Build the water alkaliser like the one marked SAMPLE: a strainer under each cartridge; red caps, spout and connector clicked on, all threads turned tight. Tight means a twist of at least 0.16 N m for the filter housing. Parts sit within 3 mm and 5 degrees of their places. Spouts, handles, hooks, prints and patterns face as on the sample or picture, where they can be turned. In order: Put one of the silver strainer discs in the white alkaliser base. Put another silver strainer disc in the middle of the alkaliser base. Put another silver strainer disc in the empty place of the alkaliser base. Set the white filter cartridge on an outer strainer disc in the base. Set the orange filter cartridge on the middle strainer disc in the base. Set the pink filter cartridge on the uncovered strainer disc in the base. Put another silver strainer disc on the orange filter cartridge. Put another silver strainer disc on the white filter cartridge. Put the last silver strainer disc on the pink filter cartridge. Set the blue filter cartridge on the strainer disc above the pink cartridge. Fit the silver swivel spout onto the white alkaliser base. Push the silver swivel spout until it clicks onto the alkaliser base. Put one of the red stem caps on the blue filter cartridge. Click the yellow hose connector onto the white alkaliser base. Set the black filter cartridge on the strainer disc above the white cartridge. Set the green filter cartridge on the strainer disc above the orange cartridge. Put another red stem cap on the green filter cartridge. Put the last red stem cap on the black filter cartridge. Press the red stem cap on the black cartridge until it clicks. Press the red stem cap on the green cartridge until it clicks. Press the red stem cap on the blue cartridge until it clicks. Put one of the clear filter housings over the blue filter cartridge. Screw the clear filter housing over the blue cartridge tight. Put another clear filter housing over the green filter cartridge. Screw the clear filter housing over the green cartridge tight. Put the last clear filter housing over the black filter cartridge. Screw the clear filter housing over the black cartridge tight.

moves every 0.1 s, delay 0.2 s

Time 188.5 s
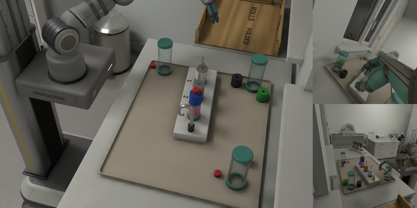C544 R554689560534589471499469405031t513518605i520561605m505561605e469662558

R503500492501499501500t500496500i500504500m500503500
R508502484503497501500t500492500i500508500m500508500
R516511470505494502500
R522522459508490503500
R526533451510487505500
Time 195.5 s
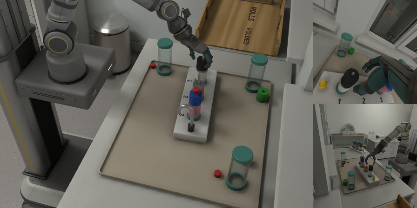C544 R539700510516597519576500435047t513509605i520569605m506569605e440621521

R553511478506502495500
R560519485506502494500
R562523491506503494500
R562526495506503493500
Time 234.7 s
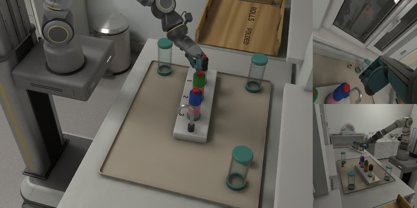C544 R532679473519598488556479419000t518537568i515538604m505536563e438608521

R501474499e501473500
R501478499e502474500
R501485499e503479500
Re502488501
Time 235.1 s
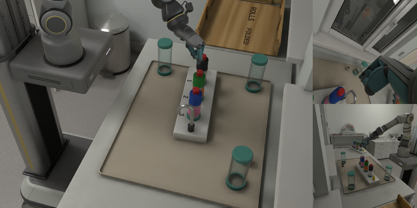C544 R532670473519598488556480419000t518537568i515538604m505536563e438599521

hold
hold
hold
hold
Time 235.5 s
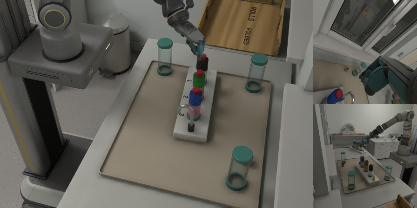C544 R532669473519598488556480419000t518537568i515538604m505536563e439596521

hold
Rt500500508i499510503m500500504
Rt498492525i499522504m499504520
Rt496471536i501540502m499524536
Rt496456529i503542499m501544538
Rt497461515i503529498m502550524
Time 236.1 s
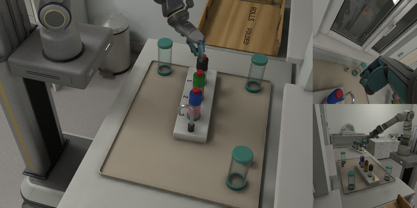C544 R532669473519598488556480419000t517535582i514550607m504537574e439596521

Rt499474501i502519496m500535508
Rt499489498i504509498m500517500
hold
hold
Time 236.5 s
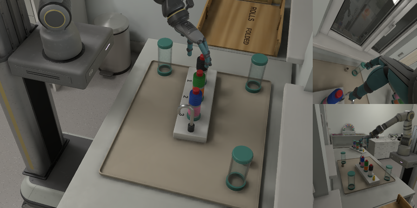C544 R532669473519598488556480419080t513493604i517586605m505586606e439596521

R503498492t500503501i501495501m500497500
R507498483t500509501i500493501m500491500
R514503469t500511501i500493501m500489500
R519510457t500506500i500495500m500495500
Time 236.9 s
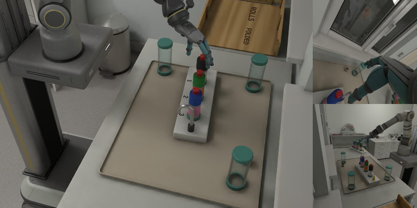C544 R533668471519598488556480419080t513493604i520584605m505586606e440597521

R523517448t500503500i500496500m500496500
R525521442t500499500i500501500m500500499
R526524441502500497500t500506500i500499500m500496499
R526526440504500495500t500502500i500499500m500498500
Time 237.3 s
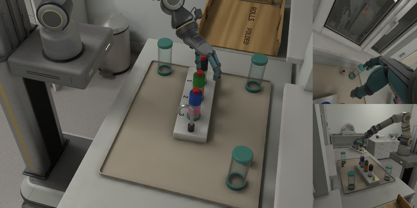C544 R539672459518598488556480419067t513500605i520579606m505579606e448600518

R525528440508500492500t500505500i500497500m500497500
R524529440511500489500t500513500i499493500m500493500
R523530440513500486500t500499500i500499500m500501500
R523531441513501484500
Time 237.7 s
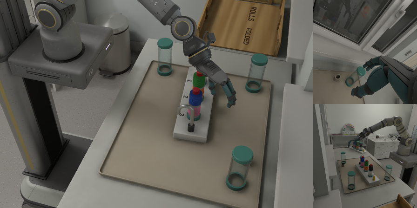C544 R548680440523597494555482418061t513503605i520578606m505576605e459609505

R522531443513501484500
R520531447512501485500m500501500
R515528457509501488500
R510525468506501491500
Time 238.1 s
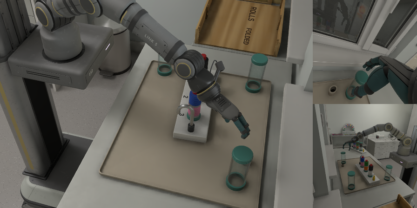C544 R557691422537592508552486416062t513503605i520577606m505577605e462626484

R506517482503501495500
hold
hold
R500500500
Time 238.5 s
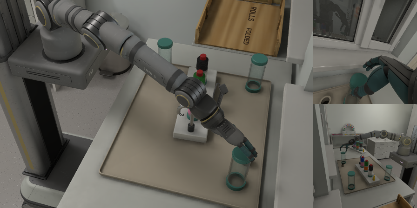C544 R560698412546588514550488414062t513502605i520577606m505577605e463646474

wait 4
R500499501
hold
R500499501
hold
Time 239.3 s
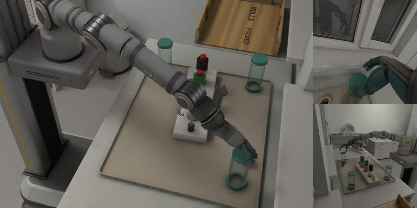C544 R561698412546588514550488414062t513502605i520577606m505577605e463648474

hold
R500508500t500504500i500496500m500495500
R499516500
R499522500m500495500
R500522500t500504500i500496500m500495500
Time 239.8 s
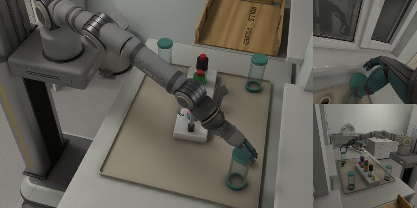C544 R561699412546588514550488414061t513502605i520576606m505576605e463648474

R500516500t500504500i500496500m500495500
Rm500498500
R500503500t500499500i500501500
Rt500509500i499496500m500496500
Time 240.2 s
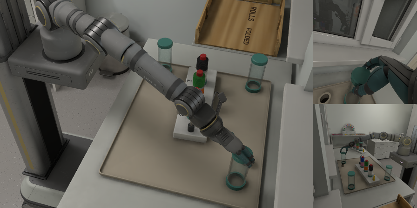C544 R560705412546588514550488414052t513506605i520572606m505571605e464651474

Rt500520497i499490499m500490498
Rt501528495i499486499m500487497
Rt500513499i500494500m500494499
Rt500498500i500501500m500501500
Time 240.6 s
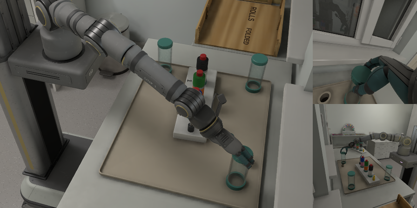C544 R560706412546588514550488414048t513509605i520571605m505569605e464652474

Rt500497500i500502500m500502500
Rt500496500i500503500m500503500
Rt500497500i500503500m500503500
Rt500496500i500503500m500503500
Ri500503500m500505500
Rt500497500
hold
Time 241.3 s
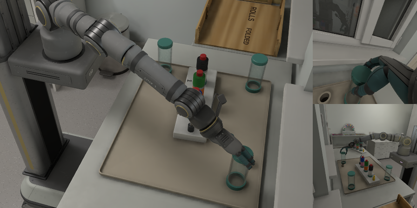C544 R560706412546588514550488414058t513504605i520575606m505573605e464652474

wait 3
R500491500
R500483500
R500477500
R499478500
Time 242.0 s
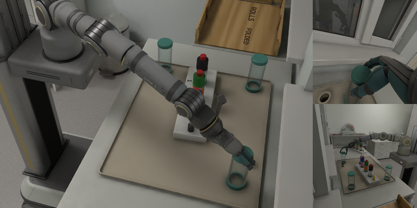C544 R560706412546588514550488414062t513502605i520577606m505577605e464652474

R500484500
hold
R500497500
hold
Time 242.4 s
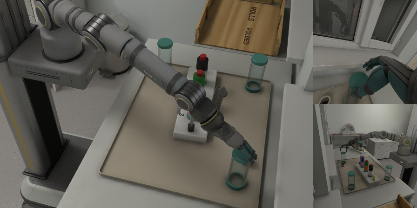C544 R560699412546588514549488414062t513502605i520577606m505577605e463648474

hold
R500507501
R500515501t500502500i500499500m500497500
R500522501t500504500i500496500m500495500
R500522501m500495500
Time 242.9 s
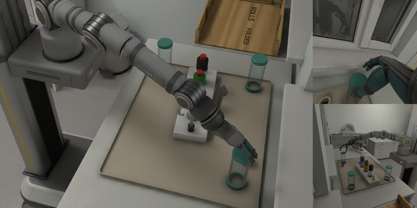C544 R560699412546588514550488414062t513502605i520577606m505577605e463648474

R500516501t500504500i500496500m500495500
R500508500t500504500i500496500m500495500
Rt500504500i500496500m500495500
Rt500504500i500496500m500495500
